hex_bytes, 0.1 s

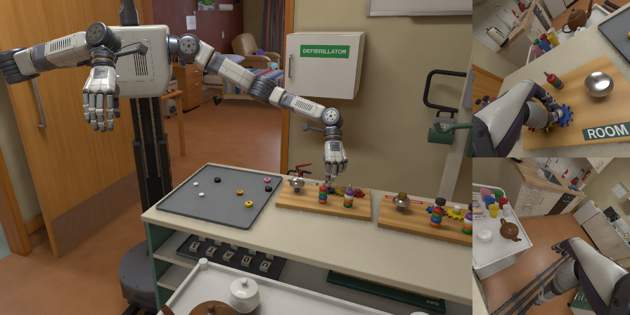R -332 252 875, 0 100 0, 12 0 -99, 96, tips 15 -12 123, 21 106 124, 4 106 125, -13 107 122, -28 104 102. L 327 563 1127, 0 100 0, 8 0 100, 2, tips 15 -37 124, 23 -53 126, 7 -56 125, -10 -40 66, -22 -39 59. Base. Camera 640, -1 39 92, 100 2 0

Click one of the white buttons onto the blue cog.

800800800800800800000800800800800800800800800800800800800800800800800800806800800800FF98017F1800800800800800811800800800800800800800800800800
